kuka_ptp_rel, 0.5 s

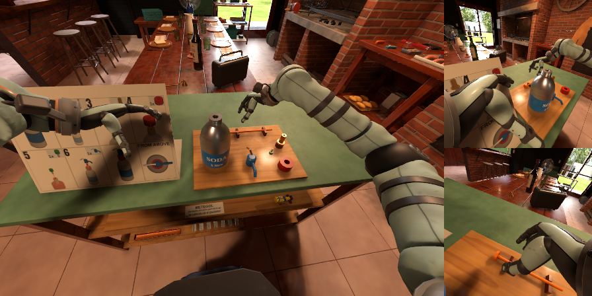R joints 71 57 -37 93 93 -79 79, 637 -161 128, -8 49 -87, 99 -2 -10, 31, tips 13 9 104, 13 69 105, 5 37 63. L joints 56 70 -20 122 116 -66 72, 471 114 219, -26 -70 -66, -94 35 0, 81, tips 13 24 95, 17 -102 96, 4 -104 97. Torso joints 156. Base. Camera 206 -13 463, 64 -12 -76, -14 -99 4

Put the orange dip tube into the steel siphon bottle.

R: PTP_REL {A1 2.11, A2 -7.53, A3 -4.53, A4 -8.83, A5 -3.24, A6 -0.64, A7 -3.64}
R: GRIP(31.7)
L: PTP_REL {A1 0.02, A2 0.08, A3 0.07, A4 0.06, A5 0.08, A6 -0.02, A7 0.05}
